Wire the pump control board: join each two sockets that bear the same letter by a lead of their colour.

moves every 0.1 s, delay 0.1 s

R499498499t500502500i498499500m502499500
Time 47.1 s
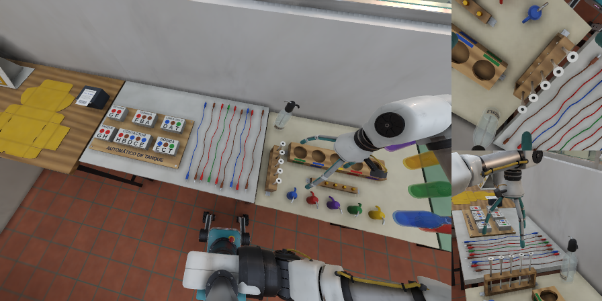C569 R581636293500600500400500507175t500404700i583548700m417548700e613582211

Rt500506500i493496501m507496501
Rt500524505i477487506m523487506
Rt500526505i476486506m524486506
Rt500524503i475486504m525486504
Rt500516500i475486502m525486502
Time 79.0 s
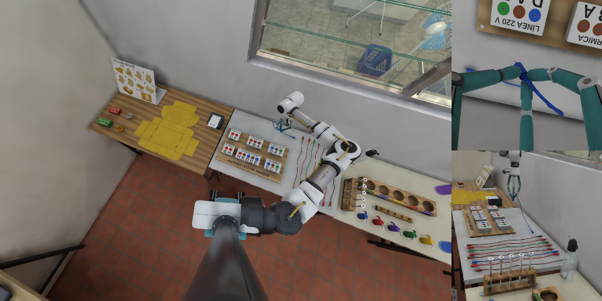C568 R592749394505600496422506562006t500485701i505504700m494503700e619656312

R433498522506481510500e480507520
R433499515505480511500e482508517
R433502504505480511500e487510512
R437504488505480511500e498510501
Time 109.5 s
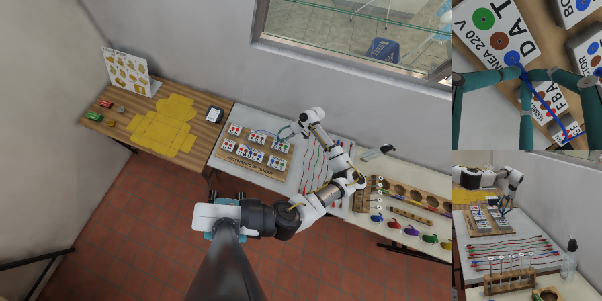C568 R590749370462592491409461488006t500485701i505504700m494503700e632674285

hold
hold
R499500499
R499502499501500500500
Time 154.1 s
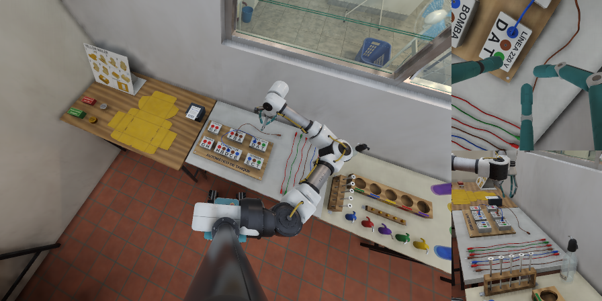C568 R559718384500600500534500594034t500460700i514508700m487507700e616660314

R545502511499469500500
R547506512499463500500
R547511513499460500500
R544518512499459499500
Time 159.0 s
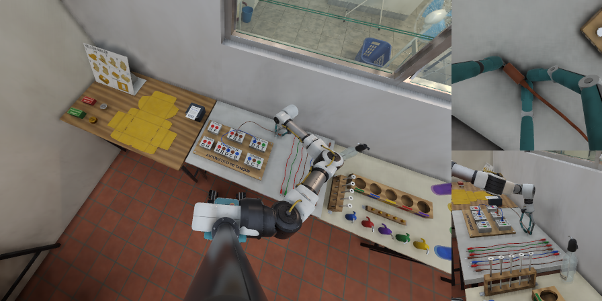C568 R597774394504600500401504516025t500459699i505503699m493505700e617678307

Rt500501500m506496497
Rt500501501m505496498
Rm501499499
Ri499500501m499501501
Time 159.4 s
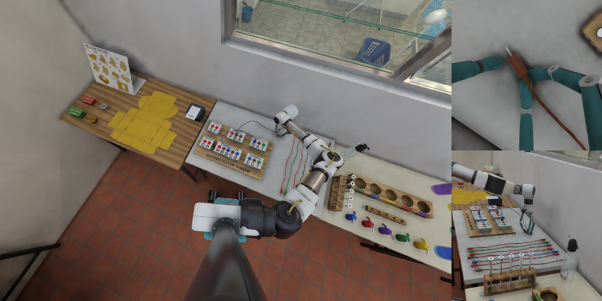C568 R597774394504600500401504516022t500459699i506503699m496501699e617678307

Ri498500501
hold
Ri497500500m500501500
hold
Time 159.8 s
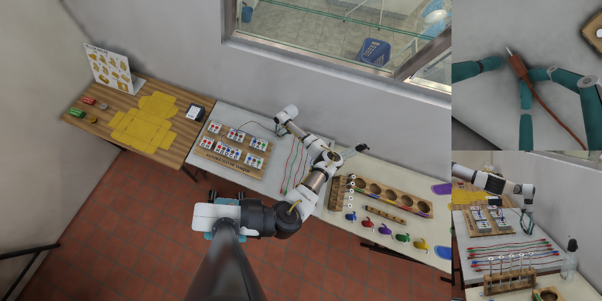C568 R597774394504600500401504516023t500459700i506503700m494502700e617678307

R499499499500500499500i498500499
R499499499499500493500i499500499
R499498499498500486500i501500499
R499498499497500481500m502501499
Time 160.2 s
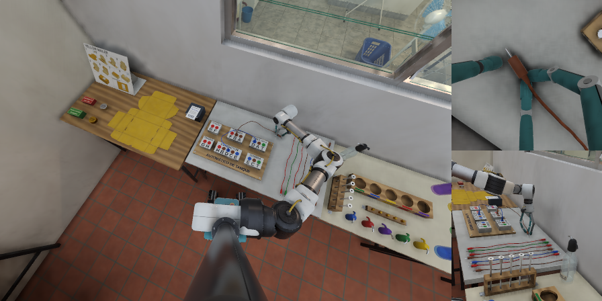C568 R597774394508600499402508516023t500459700i505504700m494503700e616678308

R499498500497500479500i501500500
R500498499496500478500
R500497499497500479500i499499500
R500497499498500484500m500500501
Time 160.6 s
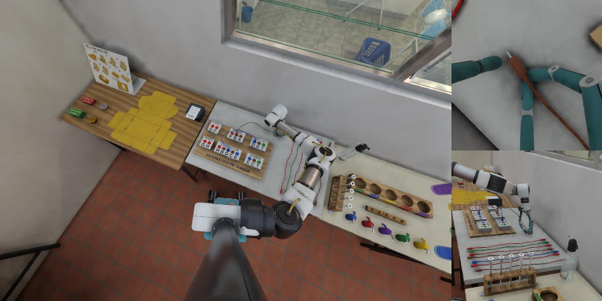C568 R599774393530595495406531515023t500459700i506504699m495504699e611679313

R499497500499500491500
hold
R499498499
hold
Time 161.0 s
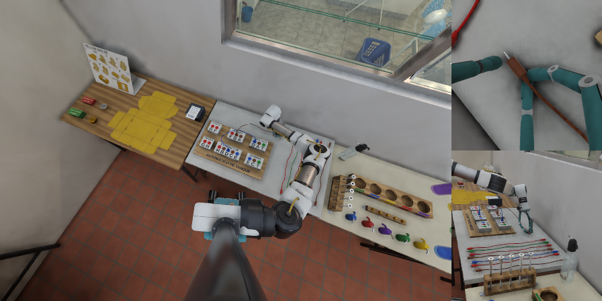C569 R600773393540591494410541515023t500459700i506503699m494504700e607680317

hold
hold
hold
hold
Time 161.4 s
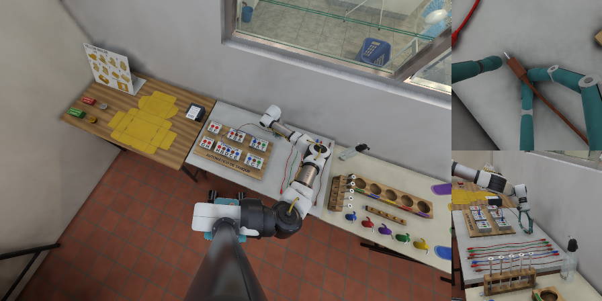C569 R600773393541591494410541515023t500459700i506503699m494504700e607680317

R500498499500507500500
R500498500500514500500
R501498500500519500500e486501510
R501498500500520500500
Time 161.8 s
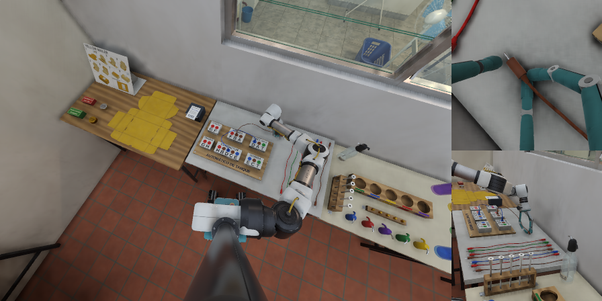C568 R600774393540591490412541523023t500459700i506503699m494504700e605680317

R500497499500514500500
R500497499500508500500
hold
hold
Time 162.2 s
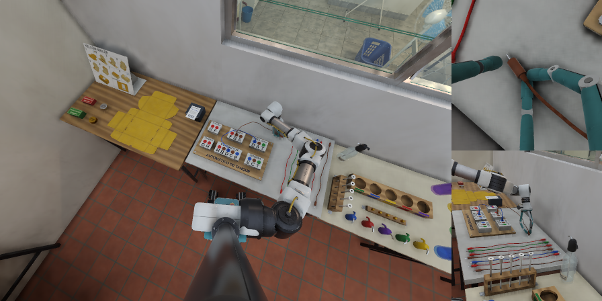C569 R600774393538591484416541536023t500459700i506503699m494504700e602680320

hold
hold
hold
hold
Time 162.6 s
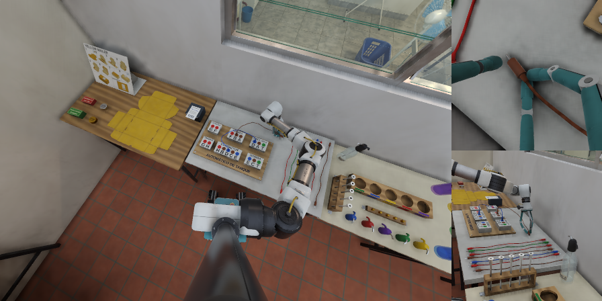C569 R600774393537591484416541536023t500459700i506503699m494504700e602680320

R499498499500506500500
R500498499500511500500
R501498498500515500500
R501498498500516500500
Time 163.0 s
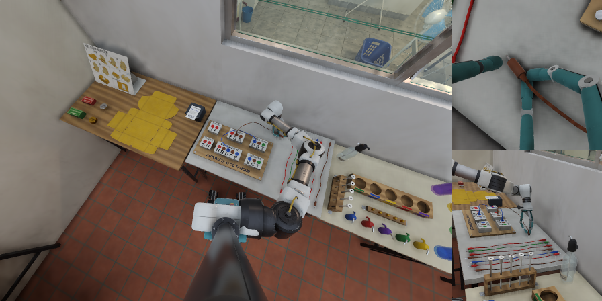C569 R600774393536591481419541542023t500459700i506503699m494504700e601681321

R501498498501512500500
hold
hold
hold
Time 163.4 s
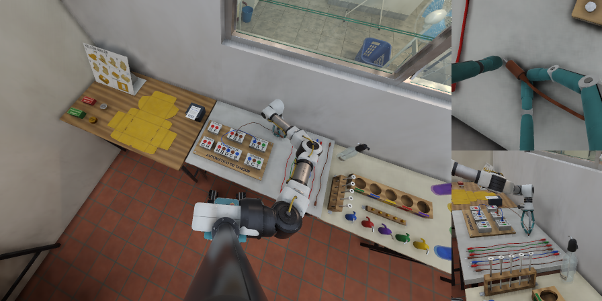C569 R601774392533592477425540552023t500459700i506503699m494504700e599681322

R499498499
hold
Rt500503501
Rt500502501
Rt500503501
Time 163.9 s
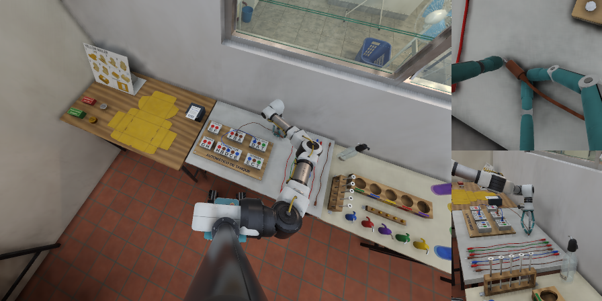C569 R601774392533592478425540553022t500461700i506503699m494504700e599681322

Rt500504500
Rt500505500
Rt500505500
Rt500504500
Rt500504500
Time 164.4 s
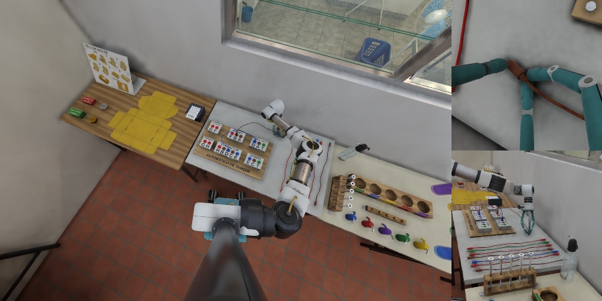C569 R601774392533592478425540553018t500467701i506503699m494504700e599681322

Rt500504500
Rt500504500
Rt500504500
Rt500504500
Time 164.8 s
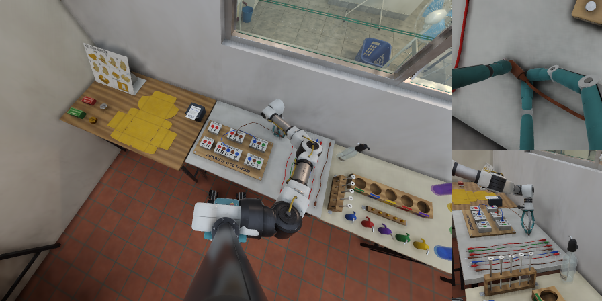C569 R601774392533592478425540553014t500473701i506503699m494504700e599681322

Rt500504500m500499499
Rt500504500
R499498499499500499500i499500500
R498498499498500498500m501498499
R498498499497500496500i499499500m501497498
